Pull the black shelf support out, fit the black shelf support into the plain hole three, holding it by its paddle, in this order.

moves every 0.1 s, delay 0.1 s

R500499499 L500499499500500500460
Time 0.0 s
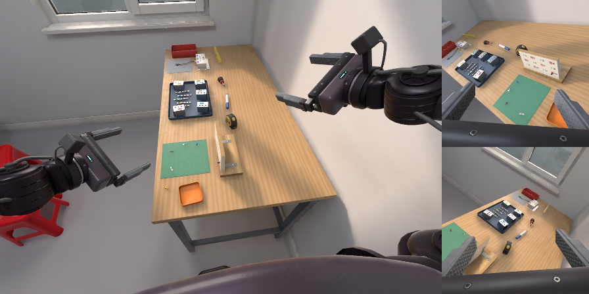C551 R545566350451535580567457560110e623528234 L444602326546546576565541436110e393611216

L504506503499502500460
L511518510496505499460
L518528516494508499500
R500500499 L522534520493510499460
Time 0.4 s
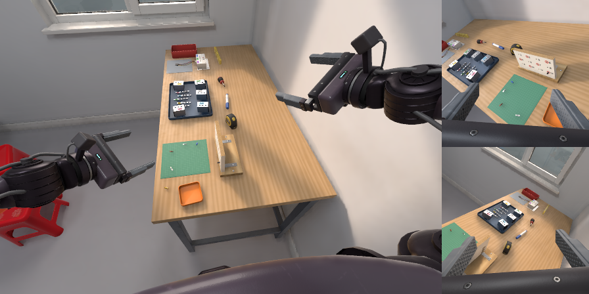C551 R545566350451535580567457560110e623528235 L448607330550549571562537431092e393612219

L524537522493511499460e510507535
L525537521492511498460e514508537
L526537520492511498460e514505538
L525537520493511499472e515502538
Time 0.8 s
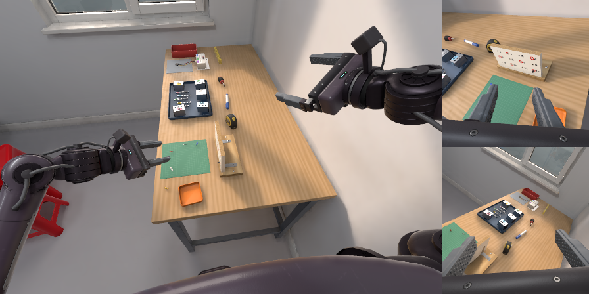C551 R545566350451535580567457560110e623528234 L459624339562555556550527418040e397614233

L525538520492511499500e511495539
L525538519492511498500e510491541
L525537519492511499500e514490542
L525537518492511499500e517486545
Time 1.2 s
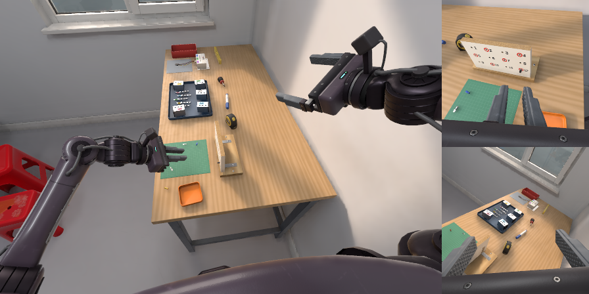C551 R545566350451535580567457560110e623528233 L469639348570559539537517409020e402613250

L525537517493511498500e519480547
L525537515493511498500e523474549
L524535513493509499500e529471546
L521533511495506500500e535474541
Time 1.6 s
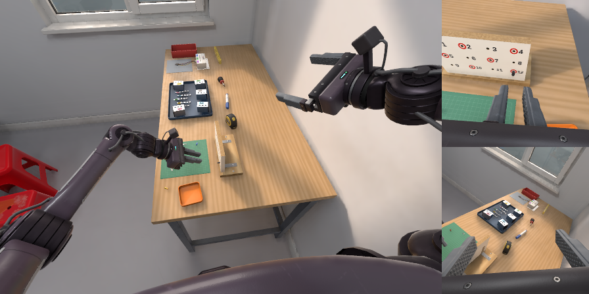C551 R545566350451535580567457560110e622528233 L481656355577561519520505402020e411604271

L517528508498503501500e535481530
L512521505e527489518
L507512501e515495509
L502505499
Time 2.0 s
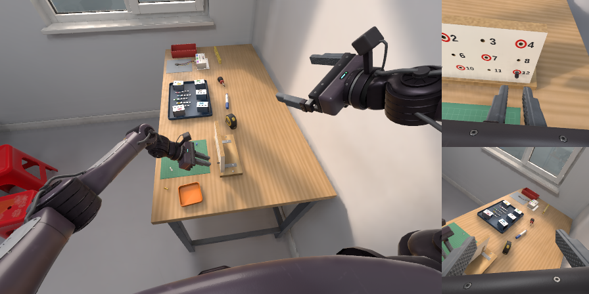C551 R545566350451535580567457560110e622528232 L489669359578561511514500401020e424596283

hold
hold
hold
hold
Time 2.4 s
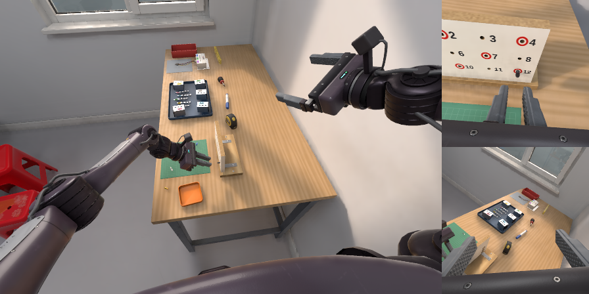C551 R544566350451535580567457560110e622528233 L490671360578562511514500401020e426596284

hold
L500498496
hold
hold
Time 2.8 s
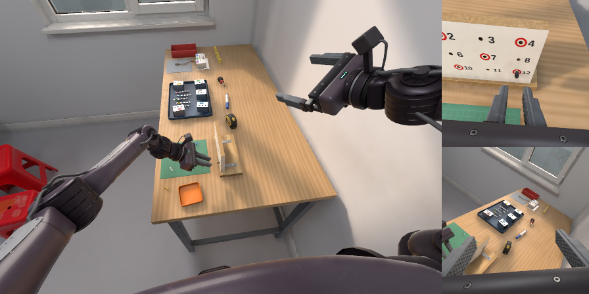C551 R544566350451535580567457560110e622528233 L490670360578562511514500401020e425596284

hold
hold
L504503498
L509507499e513496506
L512508499e514496507
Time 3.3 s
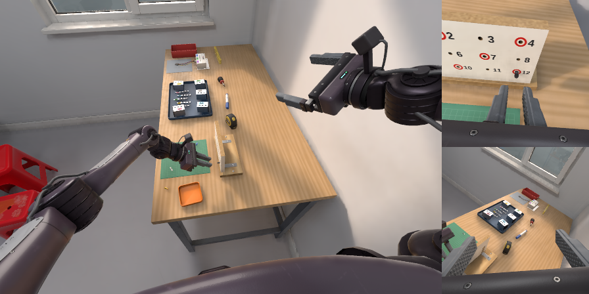C551 R545566350451535580567457560110e622528233 L491671360578562511514500401020e426596284

L511505500500500500500e514496506
L509504499e512498505
L508502499e511498504
L506501499e509498503
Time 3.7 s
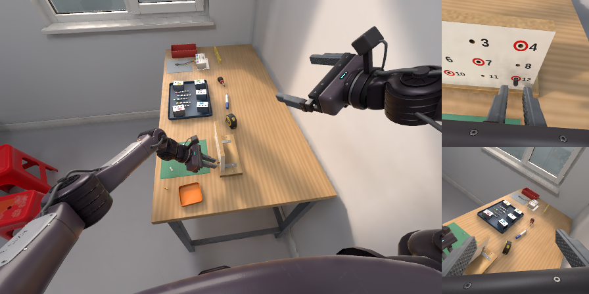C551 R544566350451535580567457560110e622528233 L495674360578562511514500401020e430595286

L504499499e507497503
Le504498502
L500499498
hold
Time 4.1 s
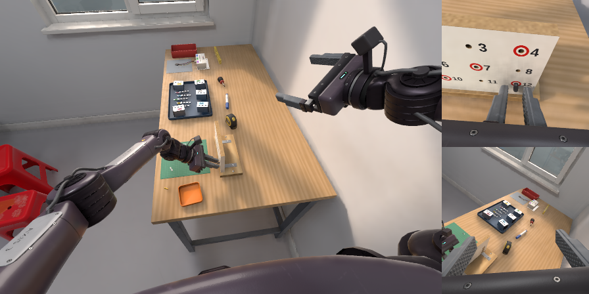C551 R544566350451535580567457560110e622528233 L498675361578562511514500401020e432595286

L499499498500500500480
hold
L500498498
hold
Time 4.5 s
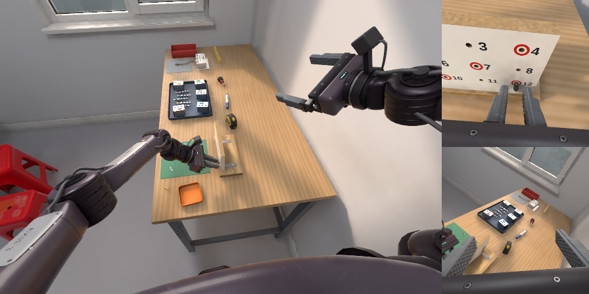C551 R544566350451535580567457560110e622528233 L498675361578562511514500401020e432595287

hold
hold
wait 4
L499498497
hold
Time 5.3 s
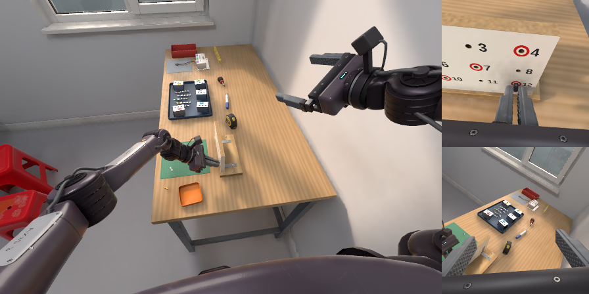C551 R544566350451535580567457560110e622528233 L498675361578562511514500401006e432595287

hold
hold
L496498497
L494498497
L491498497e495498501
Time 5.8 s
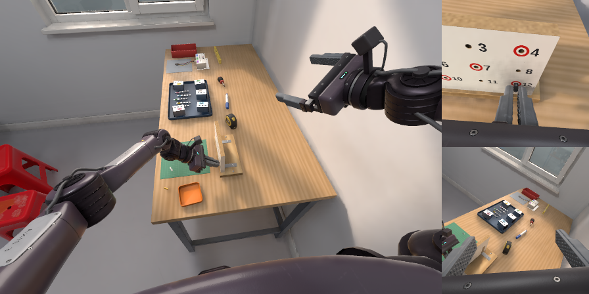C551 R544566349451535580567457560110e622528233 L498675360578562511514500401006e431595286

L489498496e492497500
L489498496e493497500
L491499497e495498500
L493499497e496498500
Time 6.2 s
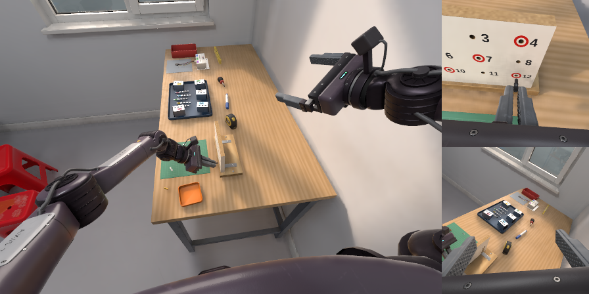C551 R544566350451535580567457560110e622528233 L494675360578562511514500401006e428594286

L494497498e497497501
L494490504e499492505
L493481510e501486509
L494474516e507482511
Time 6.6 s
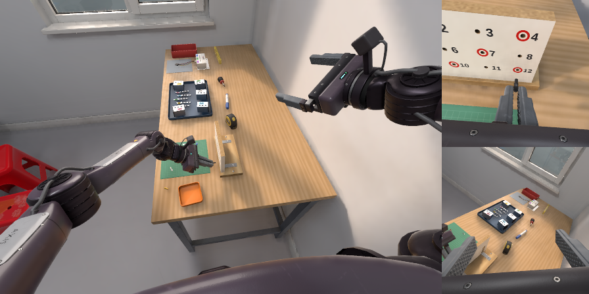C551 R545566350451535580567457560110e622528233 L492674360578562511514500401006e425593286

L497473518e513481513
L502475516e514483511
L505480513e515487509
L507487508
